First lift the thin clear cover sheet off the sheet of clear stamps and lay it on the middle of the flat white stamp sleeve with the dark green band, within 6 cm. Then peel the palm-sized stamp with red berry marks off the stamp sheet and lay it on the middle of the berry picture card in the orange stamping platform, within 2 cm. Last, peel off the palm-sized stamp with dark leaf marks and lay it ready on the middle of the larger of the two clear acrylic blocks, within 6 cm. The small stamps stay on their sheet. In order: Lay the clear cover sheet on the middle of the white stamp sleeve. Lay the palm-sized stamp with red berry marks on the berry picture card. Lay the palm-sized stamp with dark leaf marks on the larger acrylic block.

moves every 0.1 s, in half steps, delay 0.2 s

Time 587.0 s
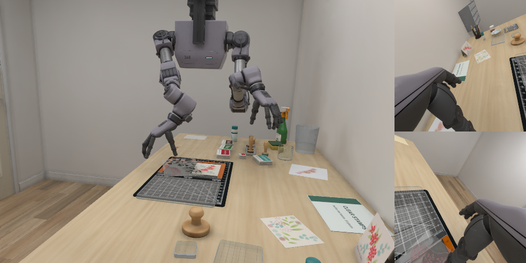C512 R468578512501600496405500468096t515488623i526605624m505606625r484606622l460602603e469505600 L568546524498600496451502587096t515512623i526395624m505394625r484394622l460398603e559536619

hold
Rm500498500
Rm500481499r501490501l500498501
Rm500456485r504458494l505476507
Rm500445462r505437467l511447495
Ri500499500m500459456r503449447l512440467
Rm500483469r501478457l507462454
Rm500496487r500496479l501490466
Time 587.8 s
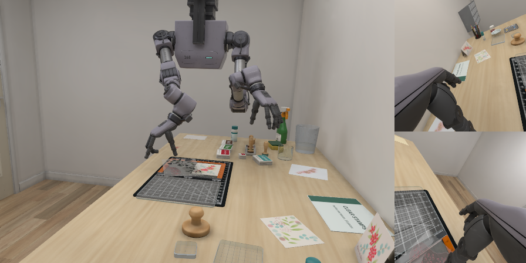C512 R468578512501600496405500468076t515488623i526605624m505552599r489550602l469560606e469505600 L568546524498600496451502587096t515512623i526395624m505394625r484394622l460398603e559536619

Ri500501500m500499494r500499493l499502485
Rm500500496r500500495l500501494
Rm500500497l500500496 Lt507496501i500497499m500499500
Lt537474501i501491496m500491499r500496499
Lt558443487i503475486m500478495r499486495l499495497
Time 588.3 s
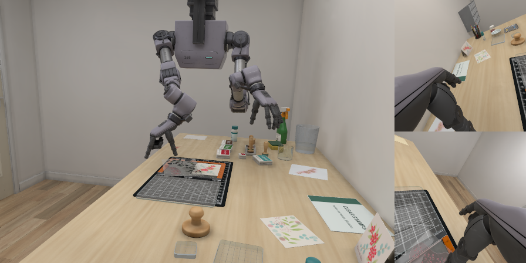C512 R468578512501600496405500468072t515488623i526605624m505544575r489539567l473538561e469505600 L568546524498600496451502587096t515512623i526395624m505394625r484394622l460398603e559536619

Lt550418467i504468477m500461483r497472485l498490493
Lt510412453i503471476m500465479r497469480l496483486
Lt485439464i502485485l496484484
Lt480470483i501496496m500491491l498493493
Lt489492497i500501501m500499499
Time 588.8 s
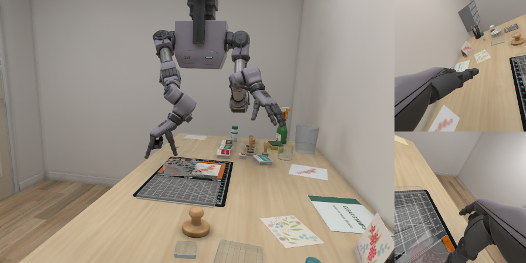C512 R468578512501600496405500468072t515488623i526605625m505544575r489540566l473538559e469505600 L568546524498600496451502587044t576416585i530362603m505352608r481362605l457385593e559536619

Lt495507506i497524518m500520515r501511509l500499499
Lt491521512i494558527m500575519r505552521l505523513
Lt482535511i492580520m500601485r508591498l513563508
Lt470544501i493567504m500580455r507585459l516577477
Lt471537494i497538496m500534455r503547449l510552458
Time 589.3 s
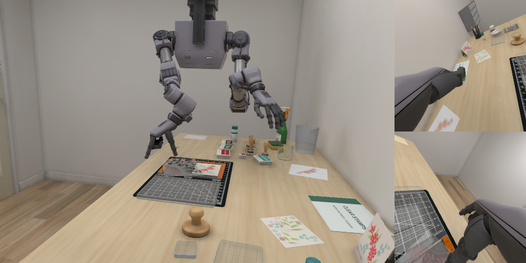C512 R468578512501600496405500468072t515488623i526605625m505544575r489540566l473538559e469505600 L568546524498600496451502587000t555412585i525399626m505399625r484392620l460395600e559536619

Lt481521494i499513497r500512468l503519466
Lt489510497i500498501m500501494
Lt492504496i501491503m500500498r500500495l500500495
Lt492506494i501489504l500499496
R493502499496502502500 Lt493504494
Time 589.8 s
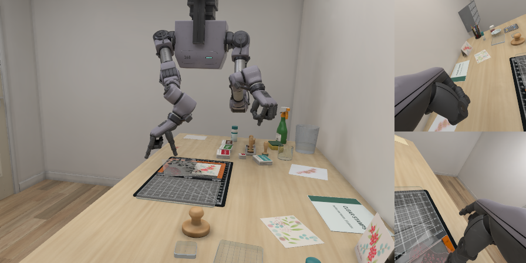C512 R468578512501600496405500468072t515488623i526605625m505544575r489540566l473538559e469505600 L568546524498600496451502587000t531451587i520462621m505457575r489461569l473463563e559536619

R482508495490506502500 Lt493504494i501486505l500500499
R469514494482512504500 Lt494505496
R457516492474516505500 Lt494505495i501484506
R447516493467518505500 Lt494506496
R436518493459520507500 Lt495506496i501483507
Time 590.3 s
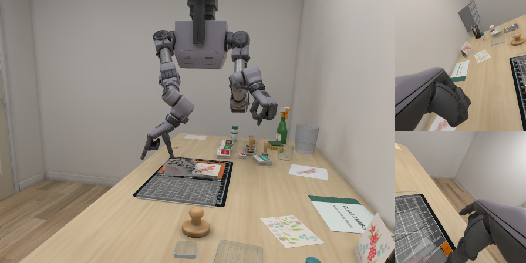C512 R463580511499599487404496473072t515488623i526605625m505544575r489540566l473538559e468506601 L568546524498600496451502587000t531454586i519465619m505456575r489460566l473462560e559536619

R426518495454522509500 Lt495507496
R419516500448522510500
R417510506444518507500 Lt495506496i501484506
R415506515439514505500 Lt495506496i501483506
R417500525436510504500
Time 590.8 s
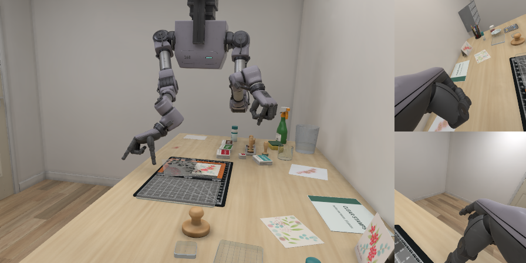C512 R445583508488586451401484495072t515488623i526605625m505544575r489540566l473538559e465516609 L568546524498600496451502587000t531455585i519465619m505456575r489460566l473462560e559536619

R421494534434504503500 Lt495506495i501482507
R429486542435496500500 Lt496506495
R437474545437484501500
R439448544440468507500 Lt496504497
R453414532452450521500 Lt498502499i500496501
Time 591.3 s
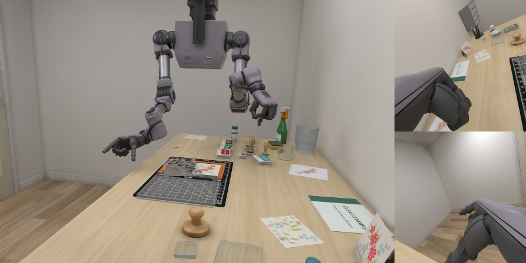C512 R425580514486547413401485508072t515488623i526605625m505544575r489540566l473538559e460530628 L568546524498600496451502587000t529459581i520456624m505456575r489460566l473462560e559536619

R470388515474438540500 Lt498501499i500499500
R490380507490436557500 Lt498500499
R501388513501438567500 Lt497500499i500498500
R513406525511442570500 Lt497499499
R514422537517448569500 Li500497501
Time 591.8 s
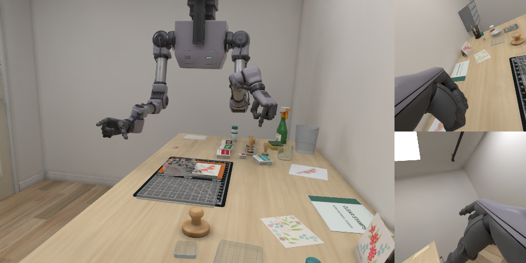C512 R418556520523524406416455468072t515488623i526605625m505544575r489540566l473538559e448538649 L568546524497600496451502587000t525459581i520454624m505456575r489460566l473462560e559536619

R513442545522456567500 Lt500499499i500497501
R507458551524462564500 Lt500499499
R502470554526468560500 Lt499499499i500498501
R494478557526476554500 Lt499499499
R490482552523482547500 Lt499499499
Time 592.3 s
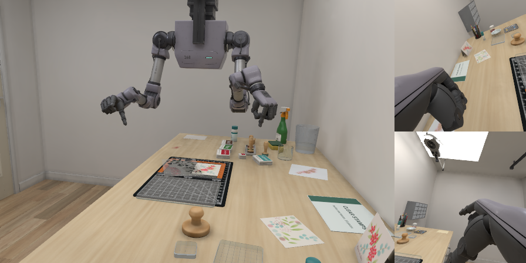C512 R421541532534559426473431433072t515488623i526605625m505544575r489540566l473538559e435539660 L568546524498600496451502587000t523457581i520454624m505456575r489460566l473462560e559536619

R487486549522486541500 Lt499499500
R485488541520490535500
R487492536516494528500
R489494529511496521500
R493494518507498512500
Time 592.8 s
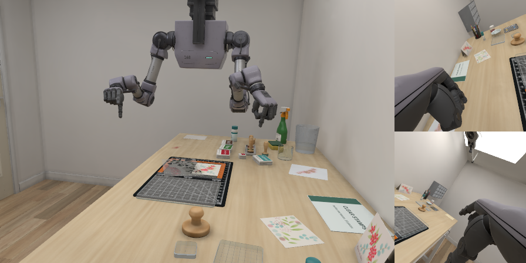C512 R417538545515581444508442419072t515488623i526605625m505544575r489540566l473538559e425536667 L568546524498600496451502587000t521456581i520452625m505456575r489460566l473462560e559536619

R495496509503500507500
hold
hold
hold
Rt500503501i500497501 L485506496502514504500
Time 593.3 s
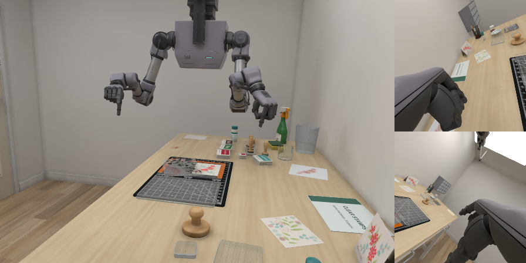C512 R416538549508585447514447416072t515488623i526605625m505544575r489540566l473538559e422536669 L568546524498600496451502587000t521456581i520452625m505456575r489460566l473462560e559536619

Rt500506501i499494501 L467512490503532507500
Rt500509501i499491501 L452516486504548509500
Rt500510500i499490500 L443516485502556510500
Rt500510499i499490498 L437514486499562513500
Rt500511494i499490494 L433512488497562514500
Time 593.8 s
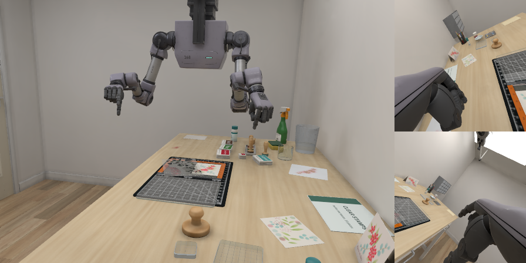C512 R416538549508585447514447416060t515496624i525597626m505544575r489540566l473538559e423536669 L561549522492600500474498597000t521456581i520452625m505456575r489460566l473462560e560536619

Rt500511489i499490489 L433506492494562516500
Rt500510486i499490487 L432500495489562516500
Rt500510490i499491490 L433492496484560518500
Rt500510495i499491495 L432486499482558519500
Rt500507499i500497500 L431482502478558520500i500501500
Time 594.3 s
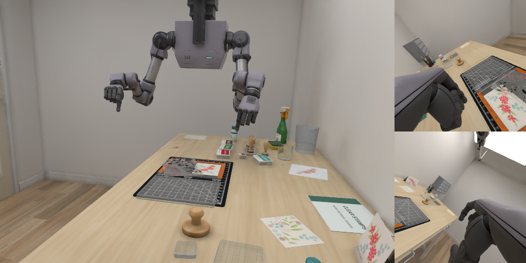C512 R416538549508585447514447416033t515513612i524578613m505544575r489540566l473538559e423536669 L543551519481598502529504596000t521456581i520452625m505456575r489460566l473462560e563535616

Rt500507498i499494498m500500499r500501499l500500499 L434476505475556524500
Rt500501499i500498499m500500499r500501500l500499500 L435468506472554525500
Rt500502499i500496499m500499500 L439462509468550527500
Rt500504499i499494498m500500499r500500499l500500499 L441456510466546528500
Rt500499500i500499500m500500501r500499500l500501500 L443450514463544531500
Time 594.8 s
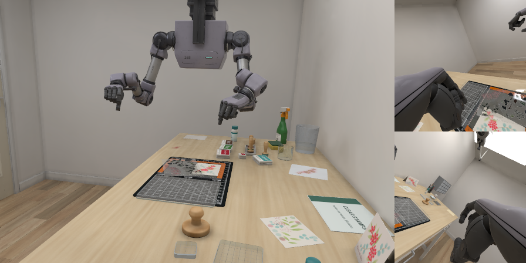C512 R416538549508585447514447416019t515523608i523570609m505544574r489540566l473537559e423536669 L526544520463593494567531567000t521456581i520454624m505456575r489460566l473462560e567534614

Rt500499501i500500501 L449446513463538531500
Rt501504499i500495499m500500499r500500499l500500499 L455446513465534530500
Rt500500501i500501501m500501500r500500501l500500501 L465452511470526526500
Rm500500501r500500501 L475462509476518521500
Rt499498501m500500501r500500501l500500501 L487478506489510514500
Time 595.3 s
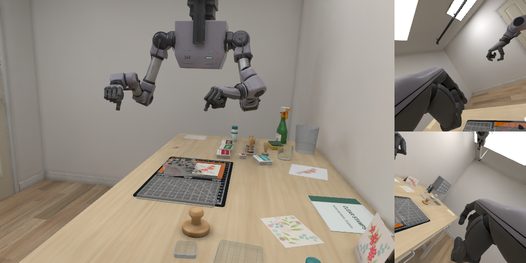C512 R416538549508585447514447416013t516526608i523565608m505544574r489540565l473538558e423536669 L511531523438577484572564527000t521456581i520454624m505456575r489460566l473462560e571532611

hold
hold
hold
hold
B499497503
B498492509
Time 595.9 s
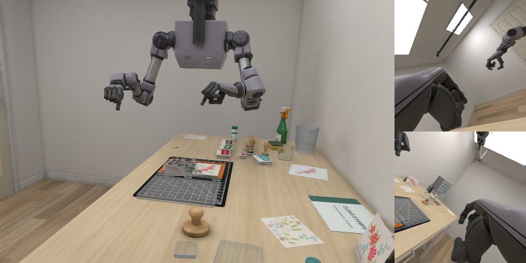C512 R416538549508585447514447416017t515524609i523569610m505544575r489540566l473538560e423536669 L509527523431571483568571518000t521456581i520454624m505456575r489460566l473462560e572531610

B497486517
B496481524
B494475531
B493469537
B492464543
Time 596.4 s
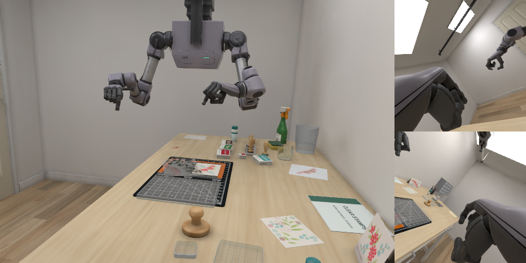C512 R416538546511585448518447417017t515524609i523569610m505544575r489540566l473538560e418536667 L511527526432571479567571522000t521456581i520454624m505456575r489460566l473462560e570531615

B492458549
B491454554
B490450560
B489445566
B489441571
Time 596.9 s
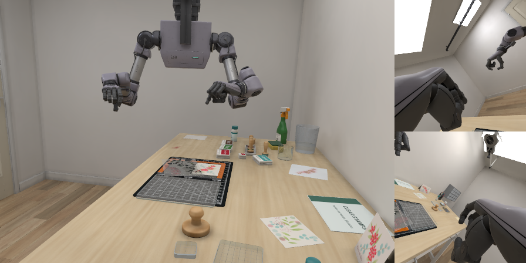C512 R418538540520585450532447422017t515524609i523569610m505544575r489540566l473538560e400536660 L515527536437571468563571533000t521456581i520454624m505456575r489460566l473462560e559531632

B489439573
B489435578
B488432581
B488430584
B488428586
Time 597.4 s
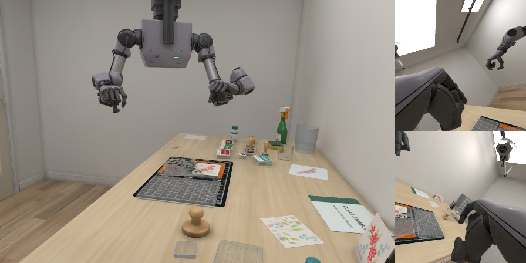C512 R424538531532585457551447433017t515524609i523569610m505544575r489540566l473538560e376536643 L518527552448571452552571548000t521456581i520454624m505456575r489460566l473462560e536531656

B488427587
B487426588
B487425589
B487426587
B488427587
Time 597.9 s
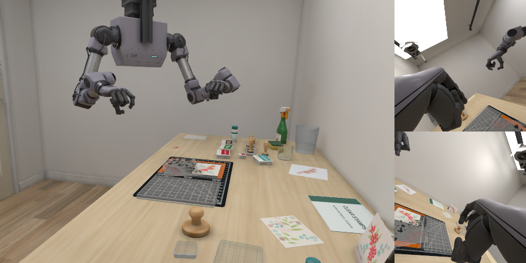C512 R433538522543585469570447452017t515524609i523569610m505544575r489540566l473538560e353536614 L516527572465571438534571562000t521456581i520454624m505456575r489460566l473462560e501531676

B488427588
B488428587
B488430584
B488432581
L499500498 B488437575
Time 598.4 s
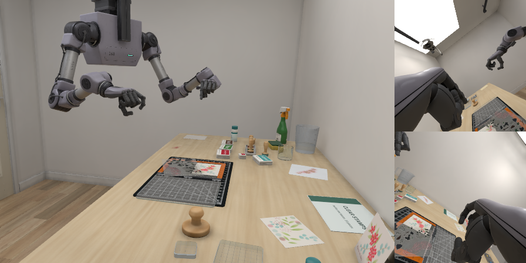C512 R445538517551585484581447476017t515524609i523569610m505544575r489540566l473538560e340536579 L508527590486571431513571569000t521456581i520454624m505456575r489460566l473462560e462531685

B489440572
B490443568
B490447563
B490452557
B491457552
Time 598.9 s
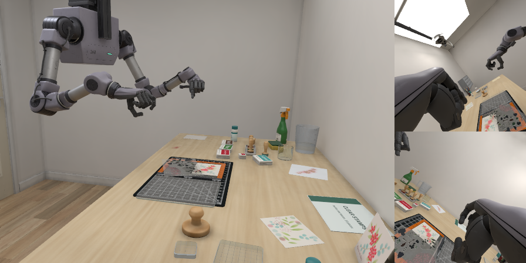C512 R455538515553585498585447498017t515524609i523569610m505544575r489540566l473538560e338536547 L497527602505571429495571570000t521456581i520454624m505456575r489460566l473462560e426531681

B492462546
B493467541
B494471535
B495477527
B496482521
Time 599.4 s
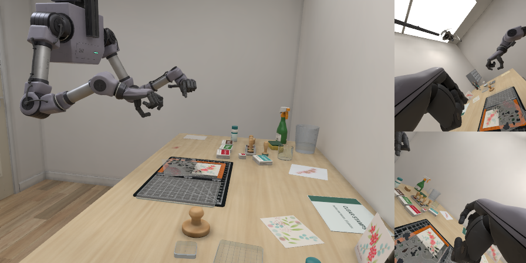C512 R462538516553585507584447513017t515524609i523569610m505544575r489540566l473538560e342536526 L488527609517571431483571568000t521456581i520454624m505456575r489460566l473462560e404531674

B497489514
B498495507
hold
hold
hold
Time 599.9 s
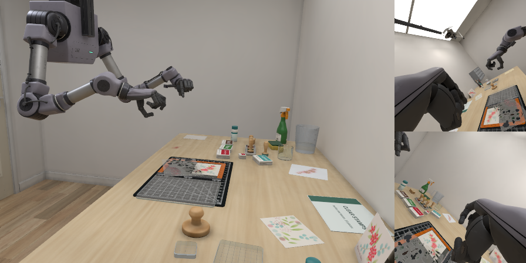C512 R465538516552585511583447517017t515524609i523569610m505544575r489540566l473538560e344536518 L485527611521571432479571567000t521456581i520454624m505456575r489460566l473462560e396531670

hold
hold
R500504500 L500504500
R500514500e500514500 L500514500e500514500
R500528500e500530500 L500530500e500530500
R500542500e500542500 L500542500e500542500
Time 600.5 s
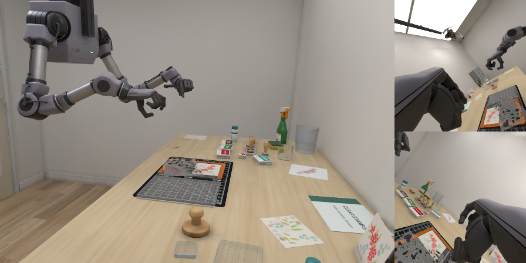C512 R465538516552585511583447517017t515524609i523569610m505544575r489540566l473538560e344536518 L485527611521571432479571567000t521456581i520454624m505456575r489460566l473462560e396531670

R500552500e499544503 L500550500e497544499
R500552500e497544503 L500550500e497544499
R500546500e498544501 L500548500e498544501
R500544500e500544500 L500546500e500544500
R500544500e500544500 L500544500e500544500
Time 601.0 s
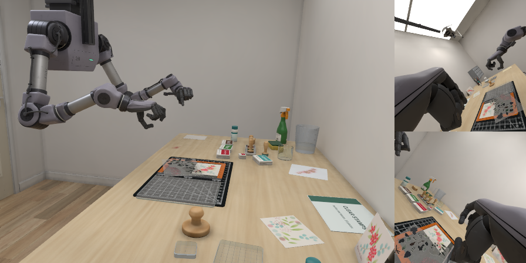C512 R464550516552585511583447517017t515524609i523569610m505544575r489540566l473538560e343545518 L485539611521571432479571567000t521456581i520454624m505456575r489460566l473462560e396541670

R500546500e500544500 L500544500e500544500
R500544500e500544500 L500544500e500544500
R500540500e500542500 L500540500e500542500
R500540500e500542500 L500540500e500542500
R500540500e500542500 L500540500e500542500
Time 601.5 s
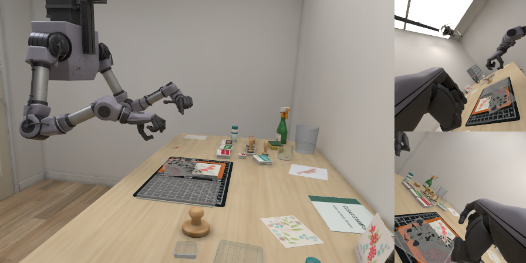C512 R465561516552585511583447517017t515524609i523569610m505544575r489540566l473538560e343557518 L485551611521571432479571567000t521456581i520454624m505456575r489460566l473462560e395552670

R500540500e500542500 L500540500e500542500
R500542500e500544500 L500542500e500544500
R500538500e501544497 L500538500e503544501
R500526500e502538495 L500526500e503538501
R500512500 L500512500
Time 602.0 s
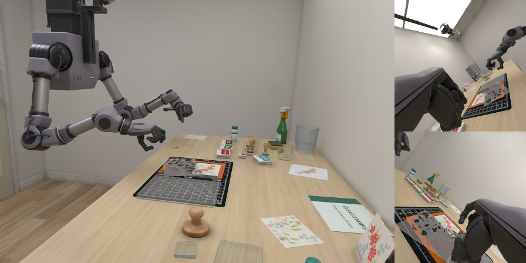C512 R464572517552585511583447517017t515524609i523569610m505544575r489540566l473538560e343568518 L485561611521571432479571567000t521456581i520454624m505456575r489460566l473462560e395564670

hold
hold
hold
L500502500
hold
R505510502499500507500
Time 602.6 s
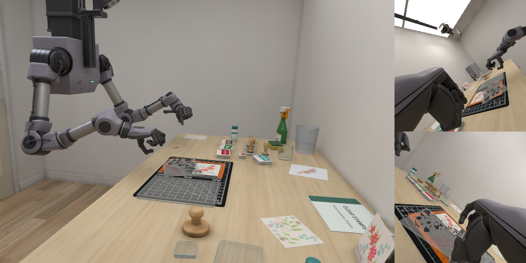C512 R464574516552585511583447517017t515524609i523569610m505544575r489540566l473538560e344572518 L485563611521571432479571567000t521456581i520454624m505456575r489460566l473462560e396568670

R512520503497502514500
R519532505497502519500
R524540505495502524500
R525544507495502528500
R526540509495504528500
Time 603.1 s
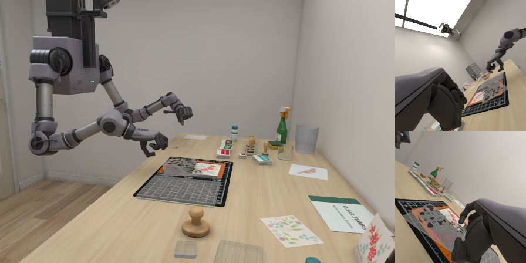C512 R467580517544590509588456517017t515524609i523569610m505544575r489540566l473538560e349573522 L485564611521571432479571567000t521456581i520454624m505456575r489460566l473462560e396568670

R520534506495504524500
R515526504496502517500
R507514501498500510500
R503506501
hold
